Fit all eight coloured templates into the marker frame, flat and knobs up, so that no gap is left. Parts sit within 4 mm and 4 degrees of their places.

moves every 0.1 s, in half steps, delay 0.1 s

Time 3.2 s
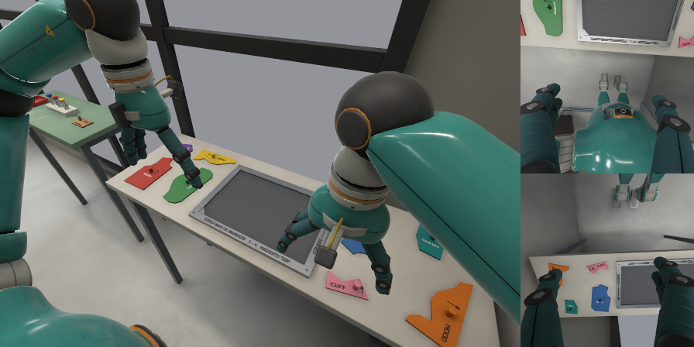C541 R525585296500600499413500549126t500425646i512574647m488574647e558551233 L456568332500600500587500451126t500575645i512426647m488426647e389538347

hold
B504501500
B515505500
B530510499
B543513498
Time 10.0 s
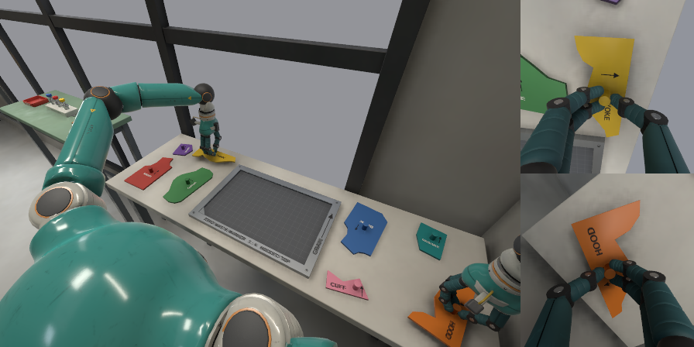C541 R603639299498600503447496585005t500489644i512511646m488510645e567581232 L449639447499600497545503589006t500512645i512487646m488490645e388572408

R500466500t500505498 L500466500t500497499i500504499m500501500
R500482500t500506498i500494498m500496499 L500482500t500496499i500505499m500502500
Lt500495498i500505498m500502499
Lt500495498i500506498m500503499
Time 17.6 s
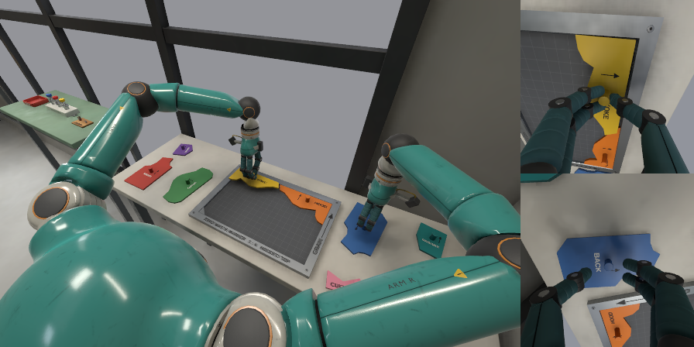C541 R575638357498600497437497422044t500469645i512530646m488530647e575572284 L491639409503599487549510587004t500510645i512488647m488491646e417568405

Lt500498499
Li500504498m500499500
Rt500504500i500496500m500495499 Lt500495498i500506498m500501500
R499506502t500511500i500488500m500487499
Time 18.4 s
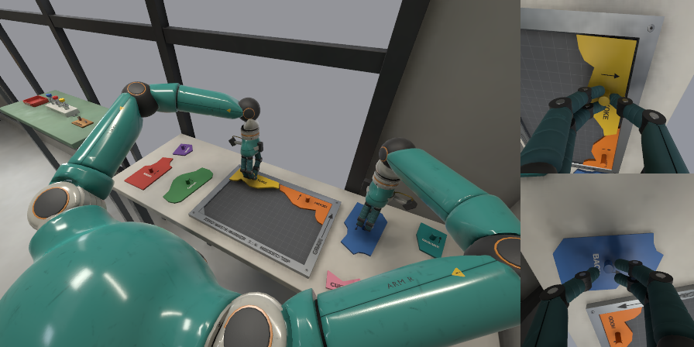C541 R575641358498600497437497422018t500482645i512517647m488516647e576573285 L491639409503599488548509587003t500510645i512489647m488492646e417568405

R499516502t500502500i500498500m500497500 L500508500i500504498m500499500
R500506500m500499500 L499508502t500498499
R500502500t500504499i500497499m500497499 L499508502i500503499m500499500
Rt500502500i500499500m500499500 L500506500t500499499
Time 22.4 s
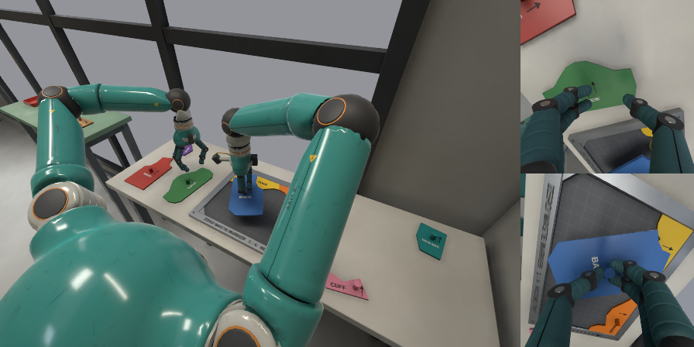C541 R483632383503600503515497599005t500488645i512512647m488508646e531547328 L433634419500600495582503557044t500531646i512470647m488470646e366568400

R435506516504556501500t500504498i500495498m500499500e450510530 L369502519503530503500
R456512513504538501500m500498499e471516524 L373504520503530503500
R477520507502520501500 L391508518503526503500
R493528502501508503500t500504498m500497499 L411514514503520503500
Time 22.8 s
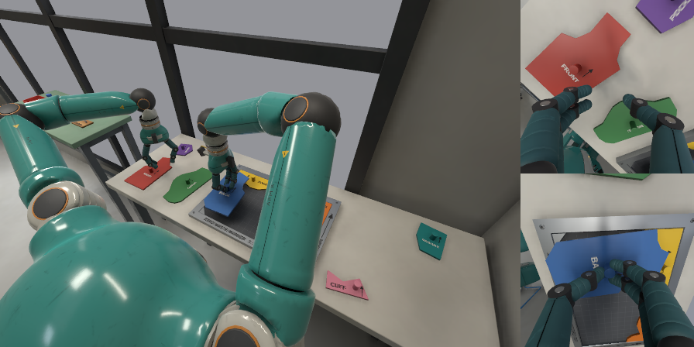C541 R470634386504600504550495586004t500489645i512511647m488509646e520549335 L404635423499600498593502537044t500531646i512470647m488470646e344574387

R499524502t500505498i500494498 L438512509501514503500
R500516500t500506498m500497499 L465510505501508503500
Ri500493497 L486506504502504501500
hold
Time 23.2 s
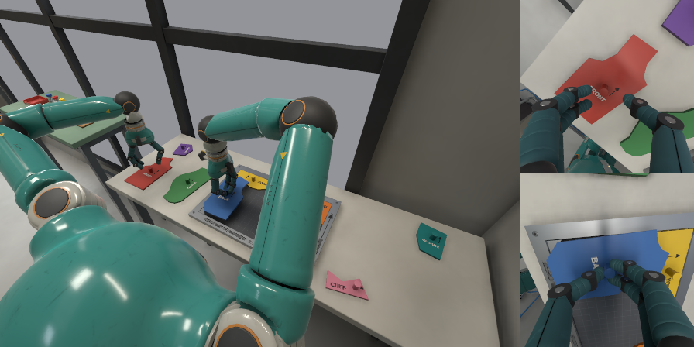C541 R469638386503600504552495585003t500489645i512511647m488508646e519551337 L392638425497600499596503528044t500531646i512470647m488470646e336577379

Rt500505498
Rt500504498i500495498m500498499
R502500501t500504499m500499500 Lt500496500i500505500m500504500
R503502499500502500500 L499504497t500488500i500513500m500512500
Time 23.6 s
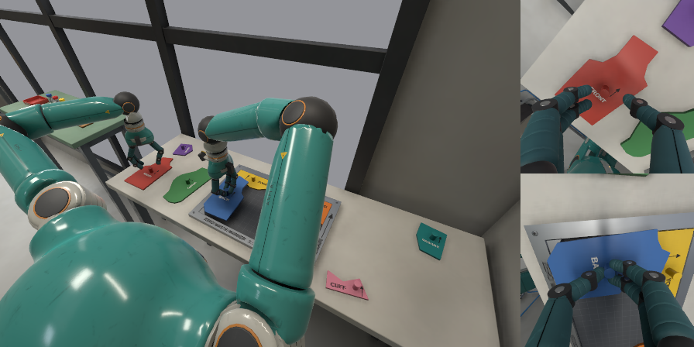C541 R469638386503600504552495585004t500489645i512511646m488508646e519551337 L392638425497600500596503528044t500531646i512470647m488470646e336577379

R503504497499504502500 L499512497499500502500t500488500i500513500
R501506496499506504500i500496499 L499522496t500488500i500513499m500512500
R501508496499506504500t500503499m500499500 L499528496t500492500i500506499m500511500
R501508498t500502499i500497499m500501500 L499524497i500506500m500505500
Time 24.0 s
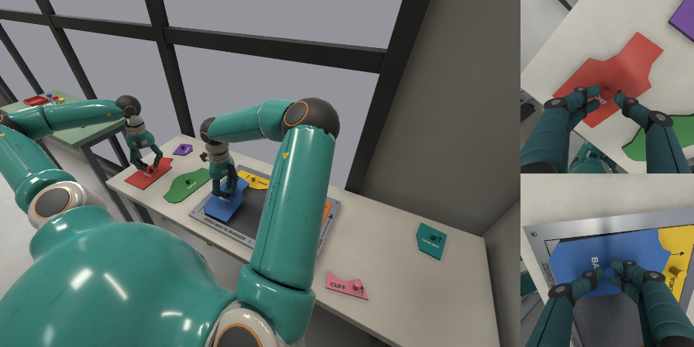C541 R470640385501600504555496584004t500489645i512511647m488508646e520552337 L392641424496600499596504528016t500517646i512485647m488483647e336577379

R501508498t500501499 L498516499t500495500i500504500m500505500
R501508498i500497499 Lt500497499i500503499m500501499
R500508500i500498499 L500502500t500493497i500505498m500505498
R499506502t500502499i500497499m500499500 Lt500496498i500503499m500502499
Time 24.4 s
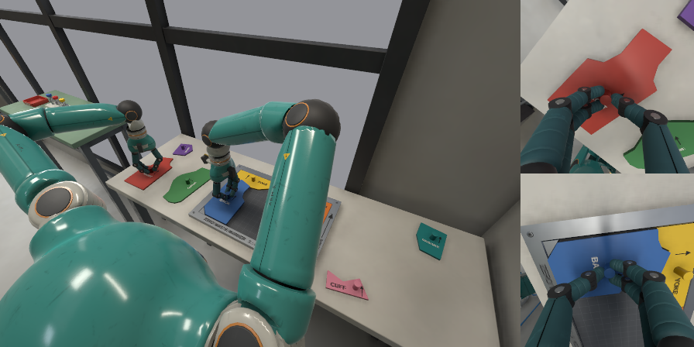C541 R470642385501600504556496583005t500488645i512512647m488509646e521552338 L392644424496600499596504528007t500513645i512488647m488489646e336578379

R500506500t500504498i500496498m500498499
R498504499t500505498i500495498m500497499 Li500503499m500501500
Lt500497499i500504499m500502500
R497500501t500505498i500494498 Lt500496498i500505498m500503499
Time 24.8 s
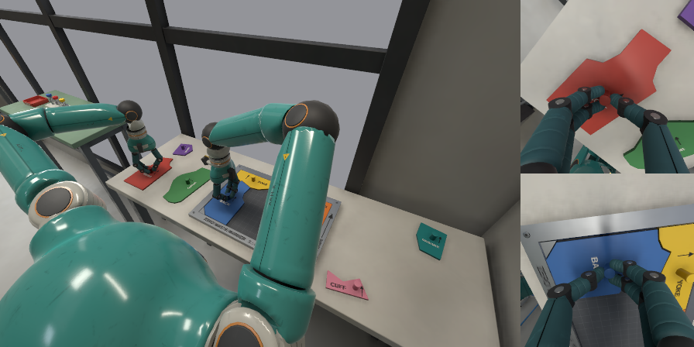C541 R470643385501600504556496583004t500489645i512511647m488508646e521553338 L392644424496600499596504528005t500511645i512488646m488490646e336578379

R497502501 L500498500
L500492500t500495498
L500480500
L500464500t500496499
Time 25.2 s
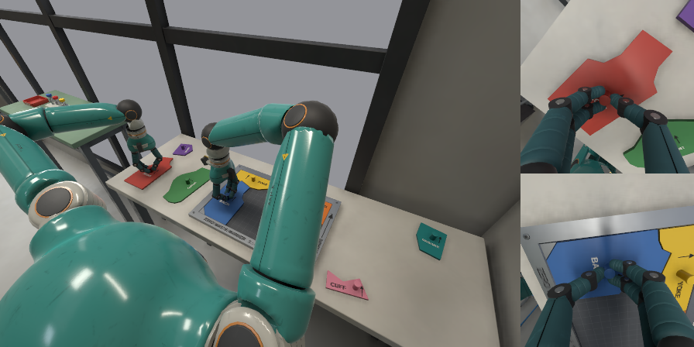C541 R470643385501600504556496583003t500489645i512511646m488508646e520553338 L392643424496600499596504528004t500511645i512489646m488491645e336578379

Ri500495498m500499500 L500452500
Rt500504499 L500456500t500495498i500505498
L502468501t500494498i500506498m500503499
L502482501i500507498
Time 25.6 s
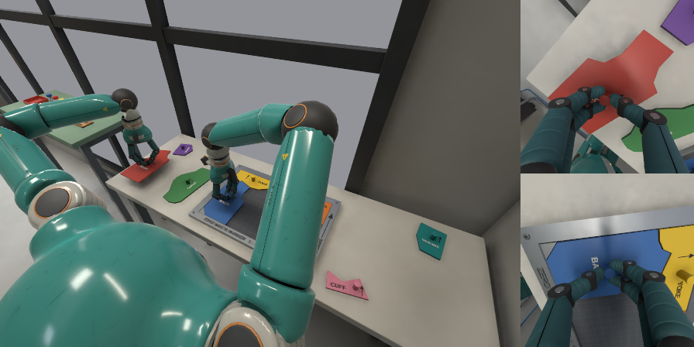C541 R469643385501600504556496583003t500489645i512511646m488508646e520553338 L392634424497600500596503528004t500511645i512489646m488492645e335577378

Rt500503499i500496499m500500499 L500494500
Rt500502499i500497499m500501500 Lt500494498m500503499
Rt500501500
R500502500i500498499 Lt500496498i500505498m500502499
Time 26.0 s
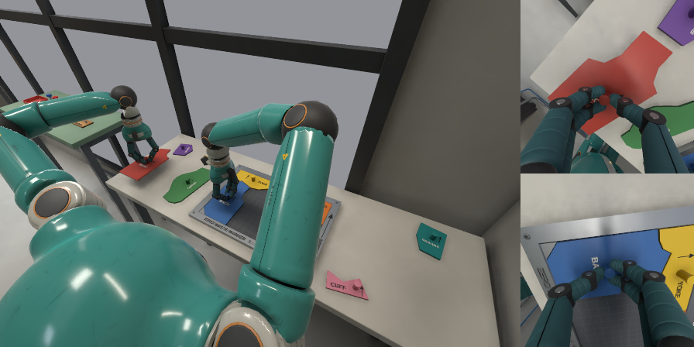C541 R469643385501600504556496583004t500489645i512511647m488508646e520553338 L392633424496600499596504528003t500510645i512489647m488492645e336577378

Rt500501500i500499500 Lt500497499m500501500
R500500500t500500499i500501500 Lt500498499i500504498
Rt500498500i500502500m500502500
Rt500497500i500504500m500504500 Li500503499m500501500
Rt500496500i500505500m500505500 Li500504499m500499500
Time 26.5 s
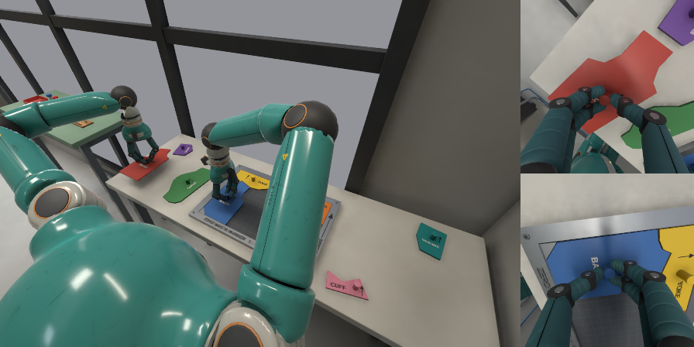C541 R470643385501600504556496583006t500488645i512512647m488509646e520553338 L392633424496600499596504528004t500511645i512489647m488492645e336577378

Rt500488500i500512500m500514500 Lm500500499
Rt500484500i500515500m500518501
hold
Lt500497499i500505498m500501500
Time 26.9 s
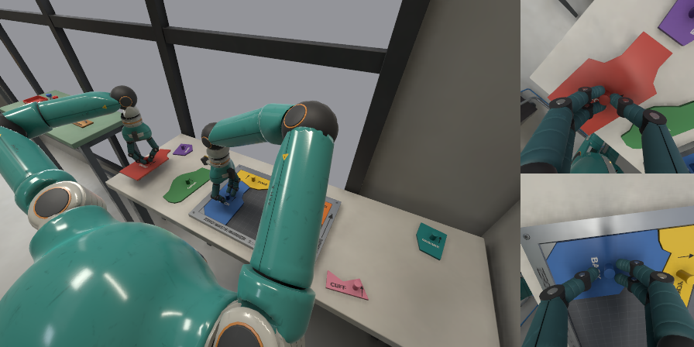C541 R470643385501600504556496583029t500477646i512523647m488521646e520553338 L392633424496600499596504528004t500511645i512489647m488491645e336577378

Rt500497500 Lt500496499i500506498m500502500
hold
hold
L503498499t500497499i500504498m500501500
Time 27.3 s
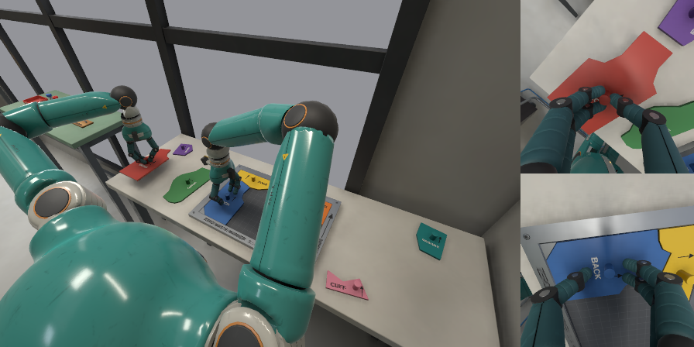C541 R470643385501600504556496583043t500469646i512530647m488529647e520553338 L392633424496600499596504528004t500511645i512489647m488492645e336577378

L510498495t500498499
R500496500 L528498486i500503499m500499500
R500490500 L547496474t500499499
R500476500 L573494459499500502500i500502499
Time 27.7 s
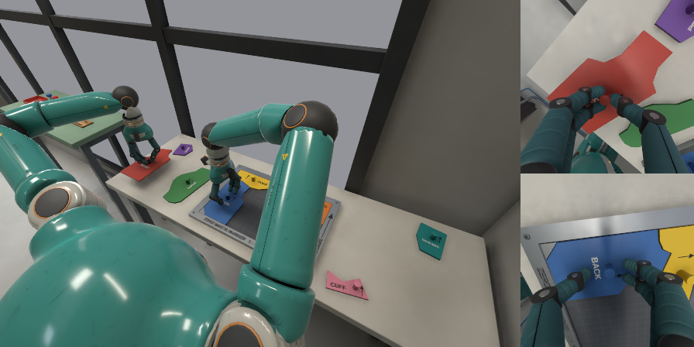C541 R469643385501600503555497583044t500469646i512530647m488529647e520553338 L395632423496600500596503528004t500511646i512489647m488492646e337576380

R501466496 L596496446t500499500
R511468491500496500500 L609498440t500497499i500504498m500501500e564468549
R523474482500486500500e523480476 L617498436t500496499i500505498m500502500
R542484463500474500500 L619496435
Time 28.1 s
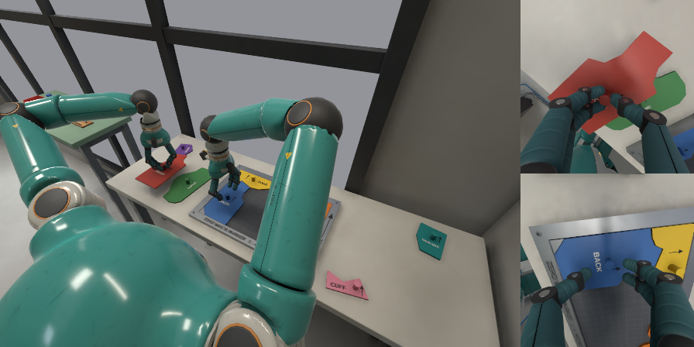C541 R470637385501600504554496584044t500469646i512530647m488529647e522551336 L414632412495600499596505528005t500511645i512489647m488491646e347572389

R565494446500462500500 L617500434i500504499
R584500431498448499500e591496442 L619500435498500499500t500498499i500503499m500501499e618464544
R597502419499440497500e601502426 L619500435e626464532
R601500412499438497500e606510411 L621498435500500500500t500499500m500499500e634470522
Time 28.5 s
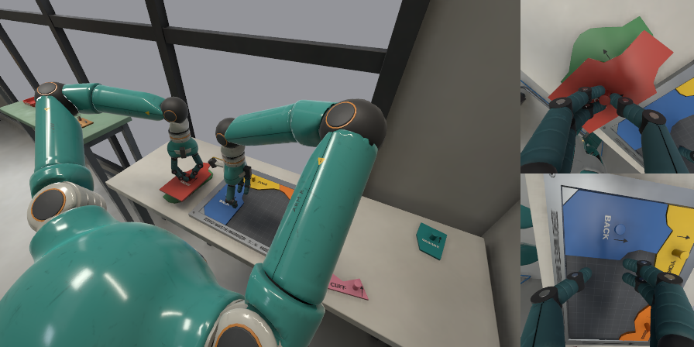C541 R484635374500600504528496596044t500469646i512530647m488529647e537548326 L441632398495600499596505528004t500511646i512489647m488491646e370564400

R604500411498436499500e601520401 L619500435i500502499e636478510
R603500412498436499500e592526390 L619498435e635482499
R603502412496436499500e583536380 L617500434500500500500e633488488
R603500412497436497500e571542370 L617500436t500499499e632492477
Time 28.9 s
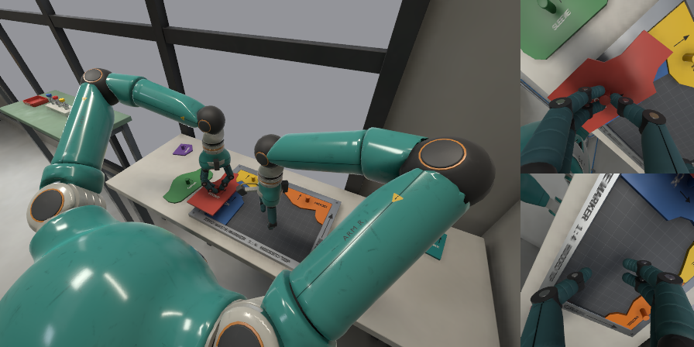C541 R506635354498600504480496598044t500469646i512530647m488529647e560552304 L467632384494600499596506528005t500512646i512489647m488491646e400558403

R603500412499436497500e557548361 L619500435e628498465
R605500413499436497500e539552353 L619498435e624504457
R605502413498436499500e522560353 L617500434500500500500e619512447
R603502414498436499500e505562358 L617500436t500497499i500504499m500502500e614516437
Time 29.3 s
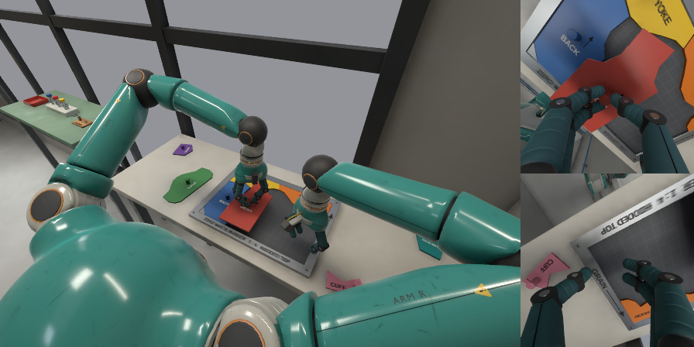C541 R529635335497600503436496577044t500469646i512530647m488529647e573563273 L494632369494600499596506528006t500512646i512489647m488490646e429558395

R595506418498440499500e492560375 L611500438t500496498m500503499e603520431
R581510430499448497500e484550402 L598500447e588522433
R565512446499460497500 L580504457t500496499m500502499
R541512467498476499500 L554512472t500497499
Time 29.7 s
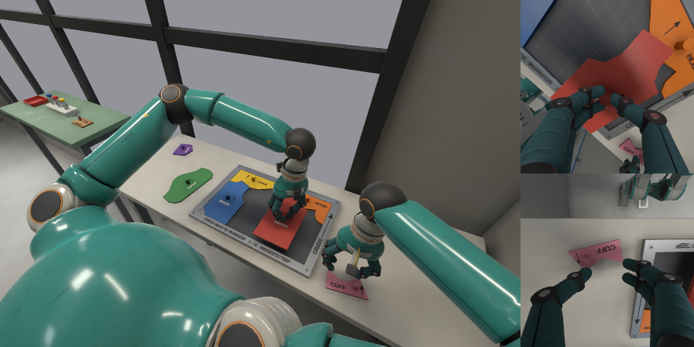C541 R550636318496600502409495541044t500469646i512530647m488529647e572576244 L518632356493600499596507528004t500511645i512489647m488491646e453562380

R522508484498486499500 L531520483
L513524494t500498499i500502499m500501500
R503500499 L503526499
L499518502t500499500m500499500
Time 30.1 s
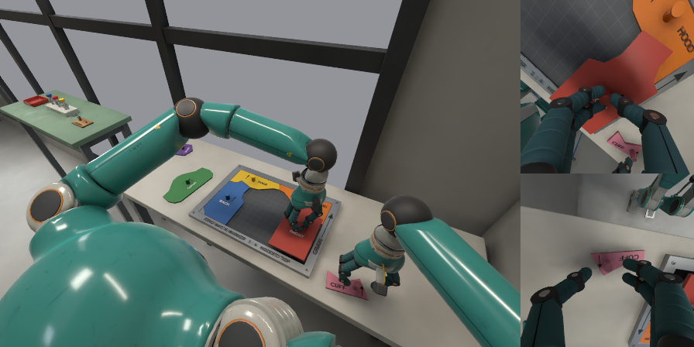C541 R556638313496600501404496529044t500469646i512530647m488529647e570580238 L527636351493600499596507528004t500511645i512489647m488491646e460567374

L499508502
hold
L500500500i500502499
hold
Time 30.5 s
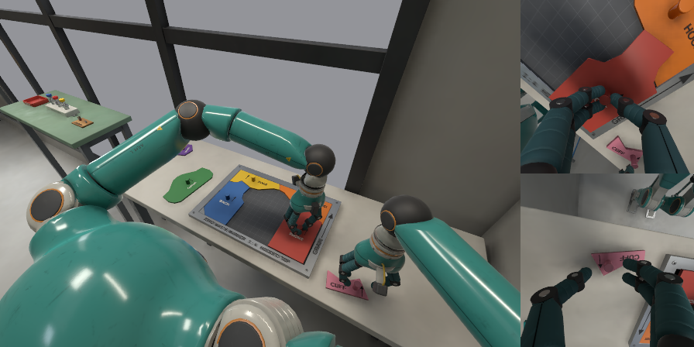C541 R556638313496600500405496529044t500469646i512530647m488529647e570580238 L527638351494600499596506528006t500512646i512489647m488490646e461568375

Li500501499
R499502502t500504500i500495500m500495500 Li500501500
R501506503t500512500i500487500m500487500 L501500503497500501500m500501500
R501512503t500512500 L503502505496500501500t500498499i500502499
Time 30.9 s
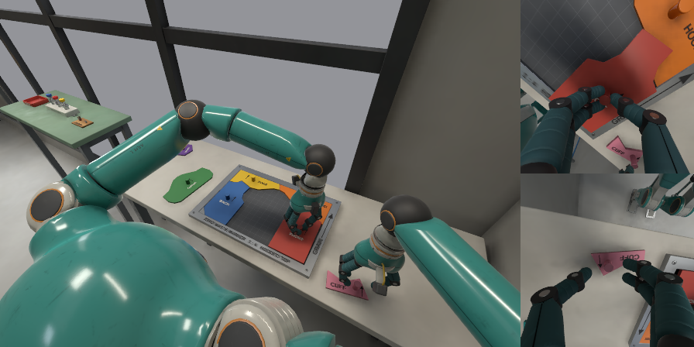C541 R556638313496600501405496529042t500470646i512529647m488529647e570579238 L527638351494600499596506528006t500512646i512489647m488490646e461568375

R501520504503498499500t500512500i500487500m500487500 L504504506494502500500
R501526504t500502499i500498499m500498499 L504506508i500502499
R501524503t500505498i500495498m500495498 L501506504
R500516500t500505500i500495500m500495500 L500506500498500499500
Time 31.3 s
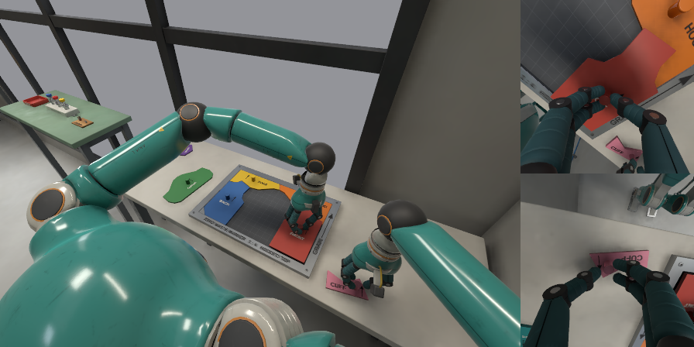C541 R556642314496600501404496529016t500483645i512516647m488515647e570579239 L527639353493600496596507527005t500512646i512489647m488490646e461570376

Rt500503501i500496501m500496501 L500506500i500503499m500502499
Rt500503501i500497501m500497501 L500508500500500500500
Rt500502499i500498499m500498499 L500508500
Rt500506498i500495498m500495498 L501506498
